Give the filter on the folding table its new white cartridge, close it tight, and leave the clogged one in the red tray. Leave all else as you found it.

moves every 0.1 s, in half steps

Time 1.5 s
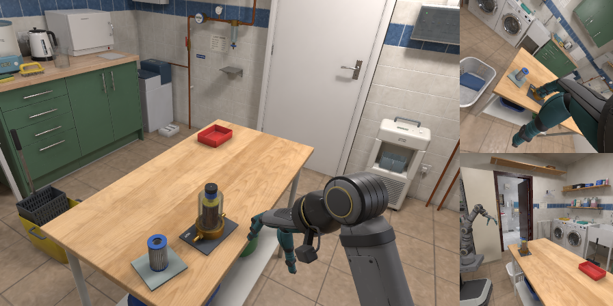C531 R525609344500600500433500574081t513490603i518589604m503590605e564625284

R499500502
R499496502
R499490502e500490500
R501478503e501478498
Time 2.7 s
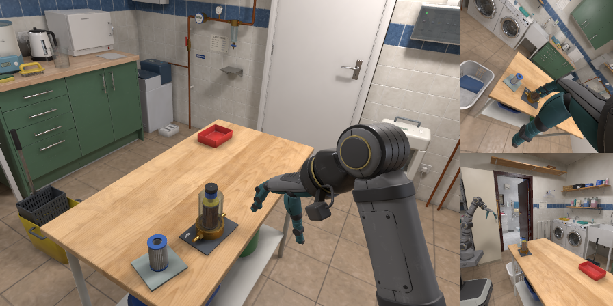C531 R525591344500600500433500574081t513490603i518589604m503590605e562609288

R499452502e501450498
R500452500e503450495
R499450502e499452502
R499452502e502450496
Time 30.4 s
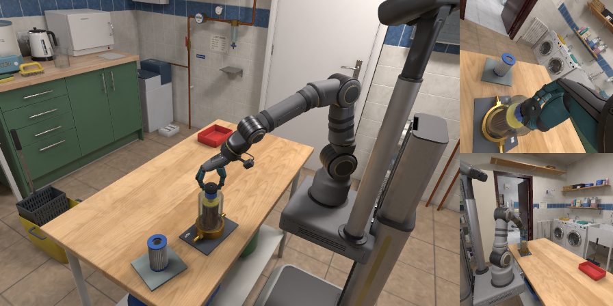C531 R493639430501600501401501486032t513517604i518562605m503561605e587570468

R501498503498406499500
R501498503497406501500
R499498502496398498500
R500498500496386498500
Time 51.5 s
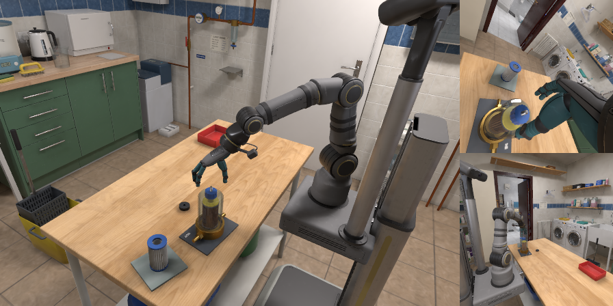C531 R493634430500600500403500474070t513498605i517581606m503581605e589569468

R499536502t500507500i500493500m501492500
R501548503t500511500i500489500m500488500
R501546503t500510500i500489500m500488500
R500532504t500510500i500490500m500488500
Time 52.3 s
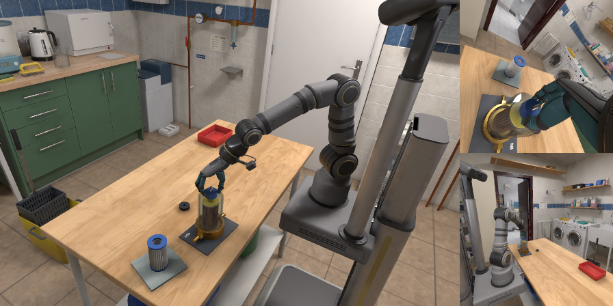C531 R493643430500600500403500474032t513516605i518561606m503560606e586570467

Rt500506498i500494498m500496498
R499496502t501514496i500489497m500494498
R499488502t502521494i500486496m500493497
R500474500m500494498
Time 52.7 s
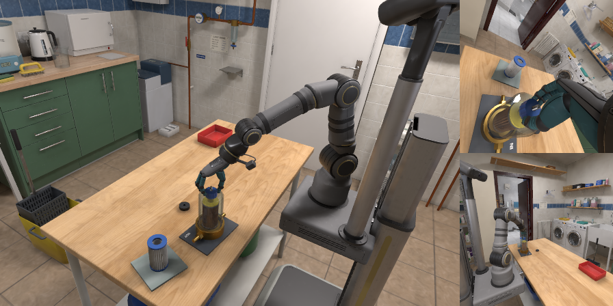C531 R493643430500600500403500474029t513517604i518559605m503559605e586570467

R501462503t502520495i499485496m500492498
R501448503
R501436503
R499420502m501493498
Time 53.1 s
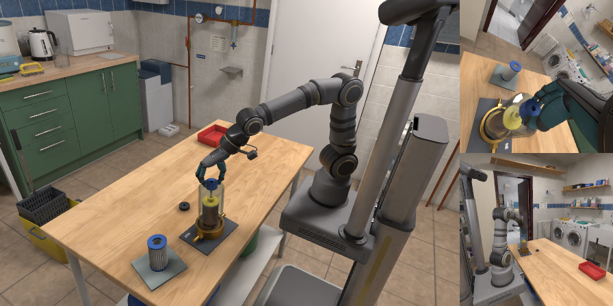C531 R493633430500600500403500474029t513517604i518559605m503558605e589569468

R499410502
R499398502
R501390503
R501386503
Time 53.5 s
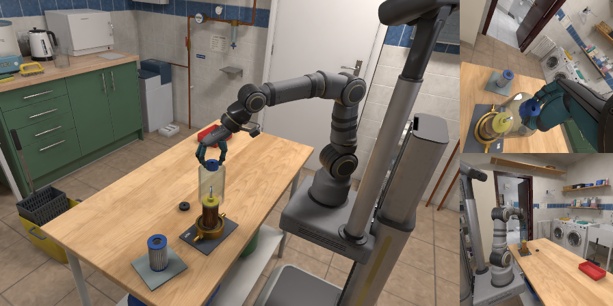C531 R493615430500600500403500474029t513517604i518559605m503558605e591569468

R494390504
R460426505
R424470506
R399516507
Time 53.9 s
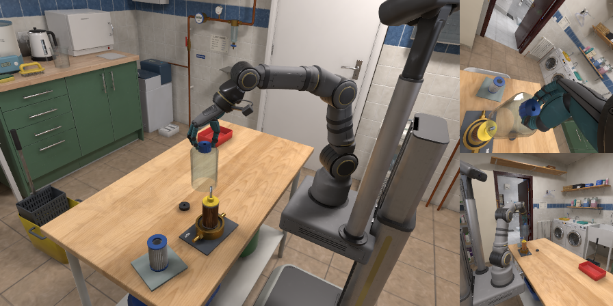C531 R484603431500600500403500474029t514517604i518559605m503558605e584571467

R395544507
R399562507
R405574508
R414584508
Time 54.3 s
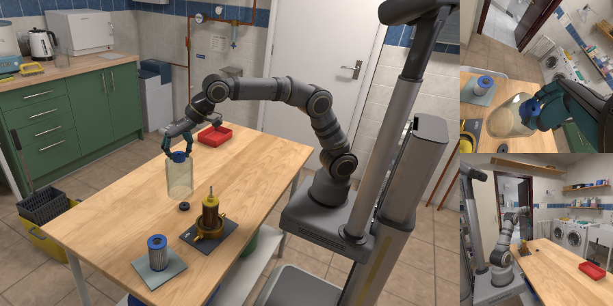C531 R466615432501600500403501474029t514517604i518559605m503558605e567578464

R421592507
R433596506
R445598505
R458592504
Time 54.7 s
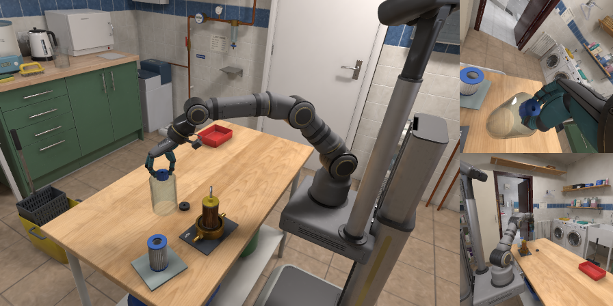C531 R454632432501600500403501474029t514517604i518559605m503558605e555587463

R470586503
R479576501t500520495
R488568503
R495554502
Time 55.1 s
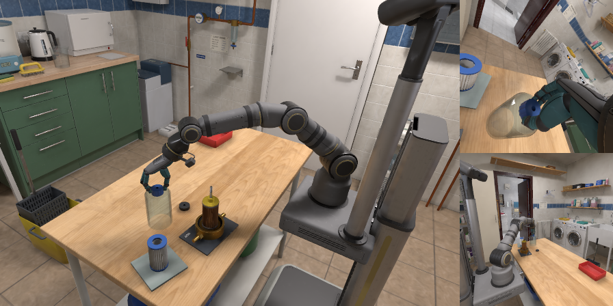C531 R451646432500600500403500474029t513517604i518559605m503558605e551592463

R496542503
R499530502
R499520502
R501510503
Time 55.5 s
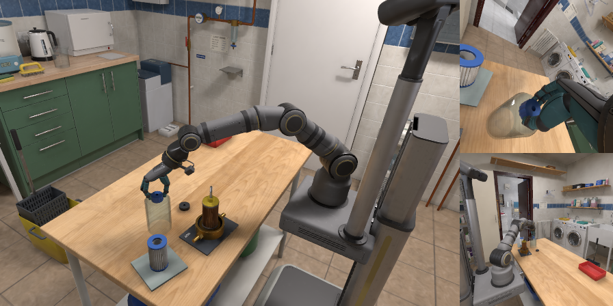C531 R450652432500600500403500474029t513517604i518559605m503558605e550594463

hold
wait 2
R502500501500498500500t501511498i500493499m500496499
R502500501500494500500t501500500i500499500m500499500
R501500503500490500500t500499500i500501500m500501500
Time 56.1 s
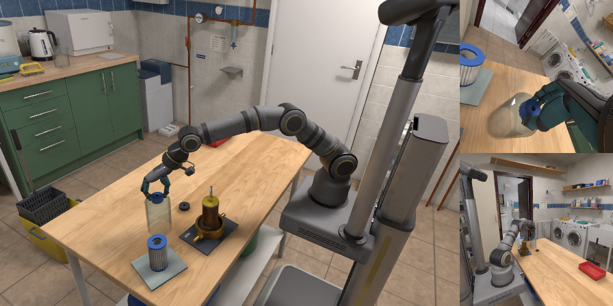C531 R450652432500600500404500473030t513516604i518560606m503558605e550594463

R501498503500490500500t499499500i500502500m500502500
R501494503t499499500i500502500m500503500
R499486502t499498500i500503500m500503500
R499474502500502500500t500493500i500508500m500510500
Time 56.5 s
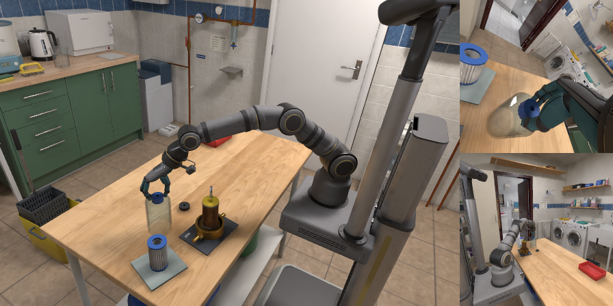C531 R450652433500600500405500468035t513514605i518562606m503561605e549594464

R504462502t500488500i500513500m500514500
R515442501500504500500t500488500i500514500m500515500
R533428500
R563424499
